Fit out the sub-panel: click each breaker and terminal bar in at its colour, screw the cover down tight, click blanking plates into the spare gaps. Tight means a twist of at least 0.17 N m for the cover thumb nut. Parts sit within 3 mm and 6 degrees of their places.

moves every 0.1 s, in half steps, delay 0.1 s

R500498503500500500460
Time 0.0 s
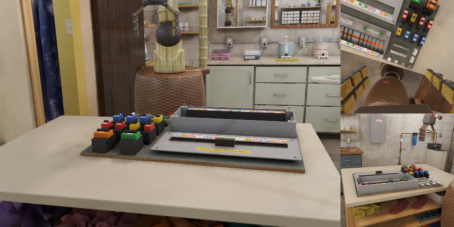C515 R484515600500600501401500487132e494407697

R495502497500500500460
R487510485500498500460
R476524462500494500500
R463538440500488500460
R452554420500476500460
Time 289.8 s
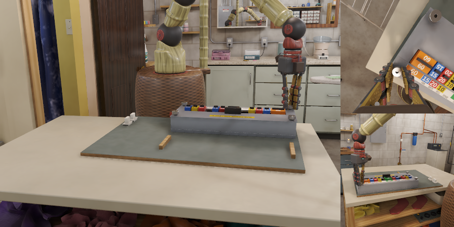C515 R608580579499600501403499477022e551452646

R500496503499628498500
R500496503499628498500
R500496503500628497500
R498496501500628497500
R498496501502628499500
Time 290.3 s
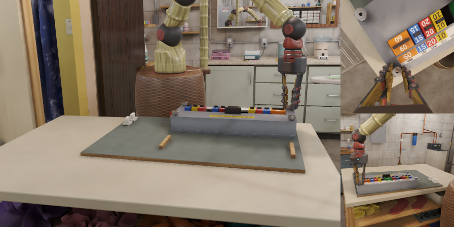C515 R608580579500600501444499583022e551452646

R500496503500628500500
R500496503500628500500
R500496503500628500500
R500496503500620500510
R500496503500580500507
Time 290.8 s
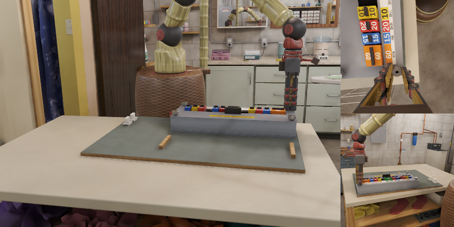C515 R609580579499600500548500588022e551452646

Re499520498
hold
hold
hold
hold
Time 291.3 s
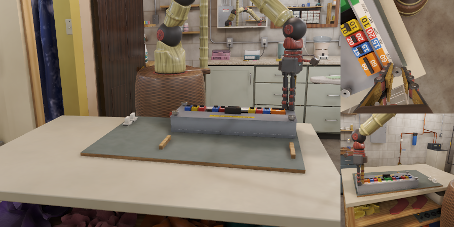C515 R609580579499600500560500580022e551453646

hold
R497496503
hold
hold
hold
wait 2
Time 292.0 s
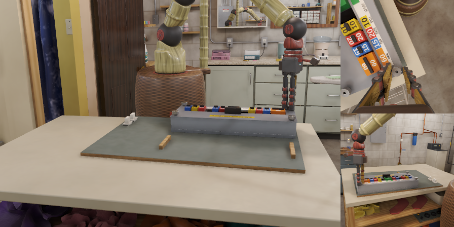C515 R609580579499600501560500580029e551453646

R497496503499458498500
R497496503499414498500
R497496503500390500500
R497496503500388500500
R496496501500388500500
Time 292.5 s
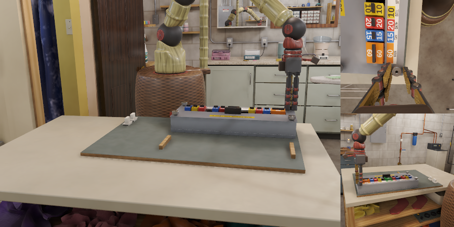C515 R609580579500600500498500600029e551452646

R496496501500388500500
R496496501500388500500
R498496501500388500500
R498496501499388498500
R498496501499388498500
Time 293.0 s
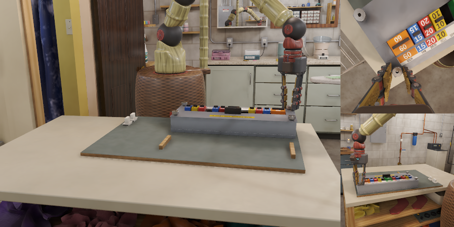C515 R609580579500600501417500555029e551452646

R497496503500388500500
R497496503498386501500
R497496503498386501500
R497496503500394500482
R498496501500426500500
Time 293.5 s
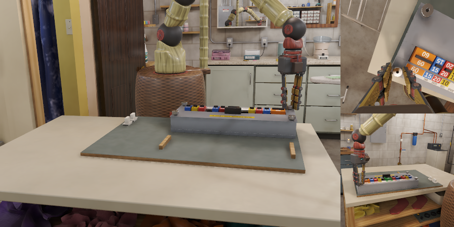C515 R608580579499600501407500463029e551452646

R497496500500462500500
R497496500499492498500
R498496501499514498500
R500494503499556498500
R500494503500594500500
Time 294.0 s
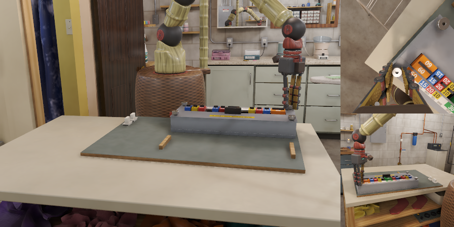C515 R608580579500600500408500462022e551452646

R500494503502618499500
R500496503502624499500
R500496503502624499500
R500496503500624500500
R500494503500624500500
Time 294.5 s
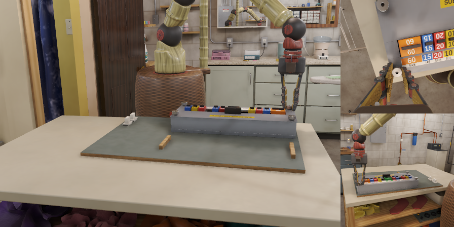C515 R608580579499600501420499559021e551452646

R500494503500620500500
R500494503499604498500
R500494503499580498500
R500494503499548498500
Re503520495
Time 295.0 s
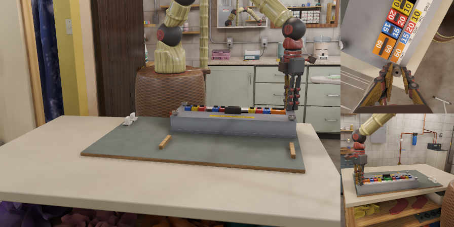C515 R608580579500600500484500599021e551452646

hold
R500494503502502499500
hold
hold
R500494503500522500500
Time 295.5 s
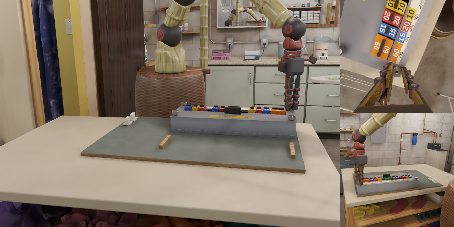C515 R608580579500600500486500599021e550453646

R500494503500540500500
R500494503500536500500
hold
hold
hold
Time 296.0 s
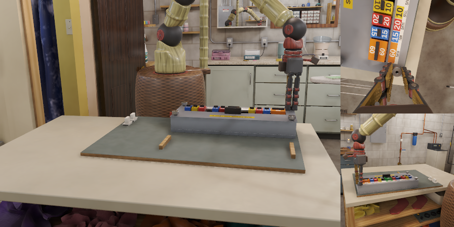C515 R609580579499600500505500600021e551453646

R498494501500520497500
R498494501500536497500
R497496503500532500500
hold
hold
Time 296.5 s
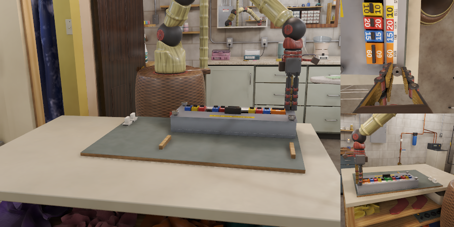C515 R609580579500600500521500598021e551453646

hold
R498496504500502500510
R498496504500502500507
hold
hold
R497496503
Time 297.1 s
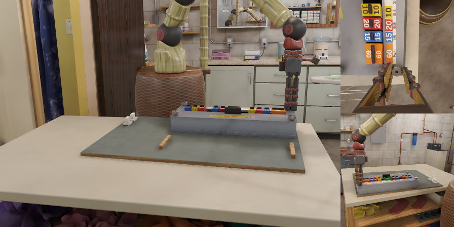C515 R609580579500600500522500597032e551453646

hold
R496486501
R496470501
R480456504500500500497
R447454508500498500500
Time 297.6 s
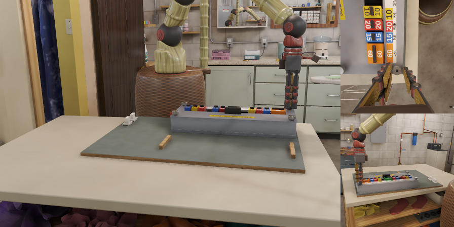C515 R608576579499600500522500597025e549450647

R407462513500492500500
R375478515502484499500
R361492517500472500500
R357498515500464500500
R358498517501456502500
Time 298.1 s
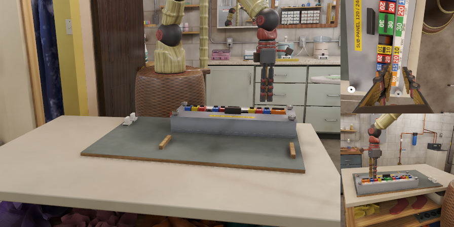C515 R579571582501600500505500600025e532438653

R358498517501452502500
R357498515500450503500
R355498516500450503500
R355496516500452503500
R357498515500452503500
